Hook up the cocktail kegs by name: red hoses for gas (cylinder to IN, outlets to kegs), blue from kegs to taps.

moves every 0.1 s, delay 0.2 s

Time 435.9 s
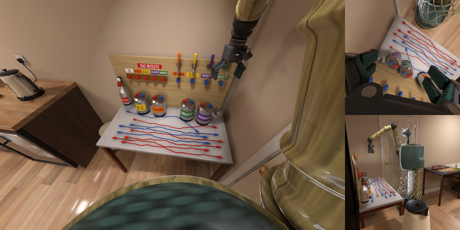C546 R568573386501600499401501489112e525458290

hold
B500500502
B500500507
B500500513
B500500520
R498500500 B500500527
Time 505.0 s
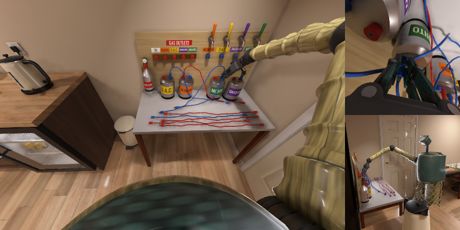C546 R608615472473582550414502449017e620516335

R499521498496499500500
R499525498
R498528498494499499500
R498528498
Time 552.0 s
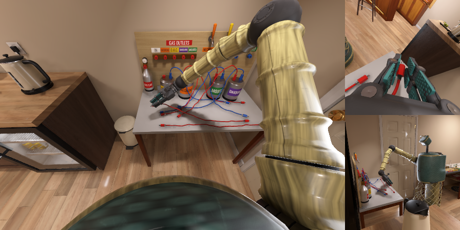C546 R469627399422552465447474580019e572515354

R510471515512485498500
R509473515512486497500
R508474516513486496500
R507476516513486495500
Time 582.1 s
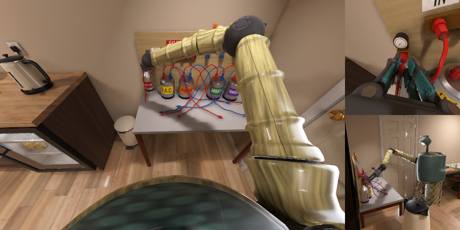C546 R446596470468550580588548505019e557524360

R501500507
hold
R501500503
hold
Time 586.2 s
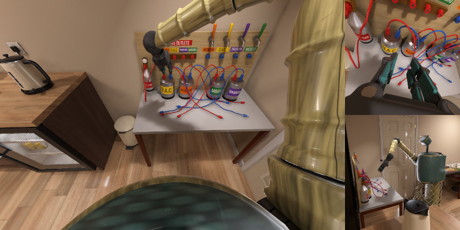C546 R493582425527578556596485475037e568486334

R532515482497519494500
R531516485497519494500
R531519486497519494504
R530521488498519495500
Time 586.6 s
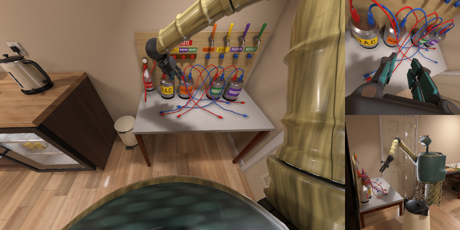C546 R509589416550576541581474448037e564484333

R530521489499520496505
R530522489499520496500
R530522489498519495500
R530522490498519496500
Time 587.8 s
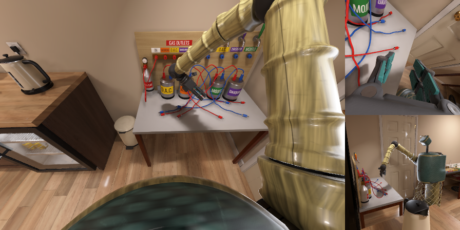C546 R548617405574565485512465407050e564498345

R539530499505517494504
R542532500506517493500
R543534502508515493503
R542534502510513493500
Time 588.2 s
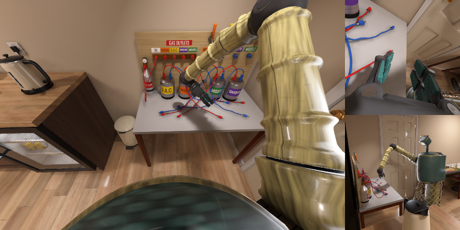C546 R568632404573560467480473406054e569510352

R541532501511512493500
R538530500511511494500
R535527500510510494500
R526520499508507496500
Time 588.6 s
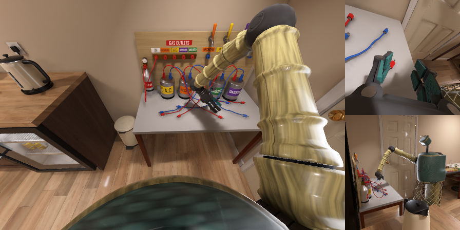C546 R584645405573558463462488408057e572518355

R516513498505504497503
R507505499503501499500
hold
hold
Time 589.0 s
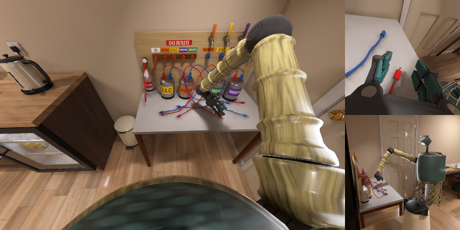C546 R594653404572558462453499412060e575524358

hold
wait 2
R500508499500502499472
R501516499500503499500
R501519500500503499500
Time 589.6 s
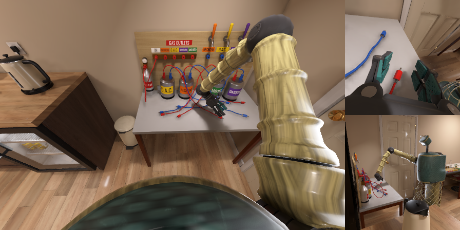C546 R594653404572558462454500411060e576523357

R501516500500502500500
R500513499
R499510499
R499506500
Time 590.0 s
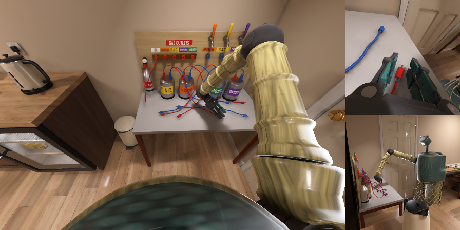C546 R594660404571557459450500413032e575530360

hold
hold
R500500500500500500467
R500500500
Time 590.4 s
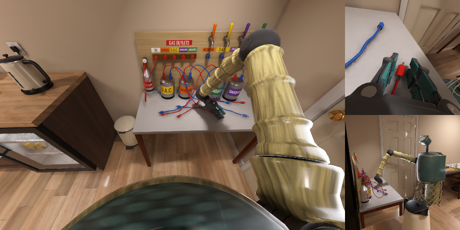C546 R594663404571557459450500413032e575532361

hold
hold
R500498499
R499488500500498500500
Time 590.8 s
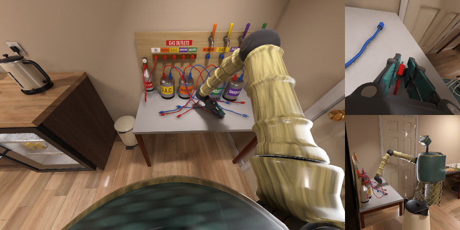C546 R594663404571557459450500413019e575532361

R498476500500496500500
R492464502500493500500e499470488
R486458503500489500500e495464485
R479457505500485499500e487462484
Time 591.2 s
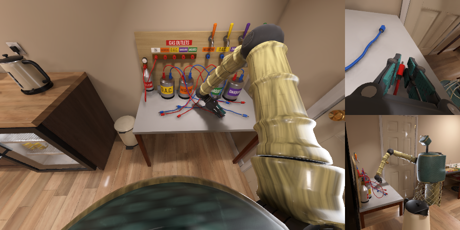C546 R594658404572557461453500412019e575527359

R473459506500483499500
R471461506500482500500
R471462507500482500500
R471462507500482500500
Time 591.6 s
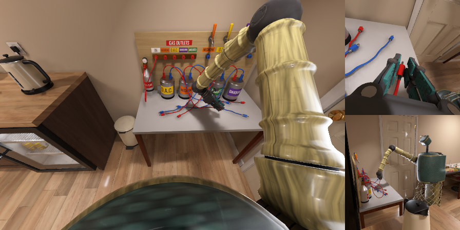C546 R586640406579557478472500404019e570512353

R471462507500482500500
R471462507500482500500
R471462507500482500500
R471462507500482500500
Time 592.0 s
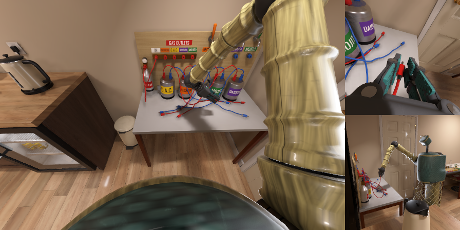C546 R573624409582557500500500400019e564497344

R470462507500482500500
R471462506500482500500
R471462507500482500500
R471462508501482500500
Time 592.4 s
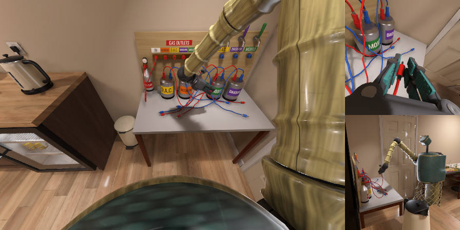C546 R559605413578557525530500405019e560482331

R471464510501482500500
R471468512500481500500
R472472515500481500500
R473476519500482500500
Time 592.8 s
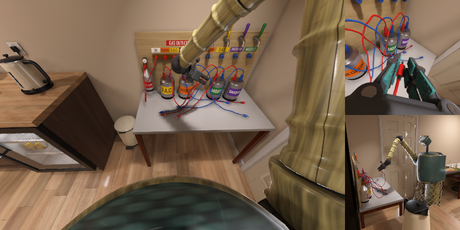C546 R548591416570557543552500415019e560475323

R473480522500482500500
R473483526501482500500
R473486529501481501500
R474491533500481501500
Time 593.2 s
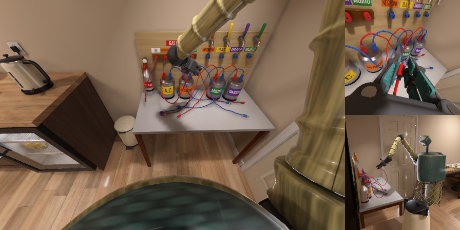C546 R534580425554557562576499435019e563471318

R475494536500481500500
R475498539501481500500
R474501541501481501500
R475502542501481501500
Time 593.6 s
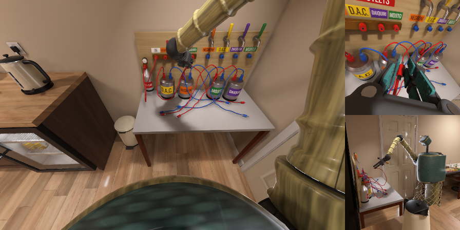C546 R524576438537558573589499455019e566474321

R476502542501481500500
R475502543501481500500e503521521
R476503542500482501500e502522521
R482507541500485501500e501525523
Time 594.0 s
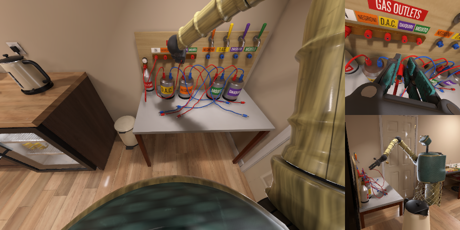C546 R512576456516557580598499481019e569481329

R489512539501488501500e500526523
R495513531501493501500
R498511521500496500500
R500506510
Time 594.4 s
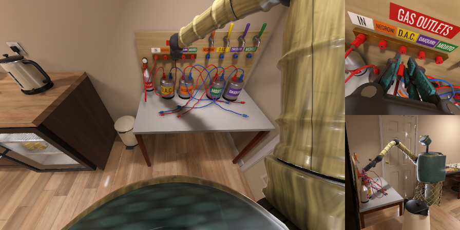C546 R504579473497558582600499504019e568491339

hold
hold
hold
hold
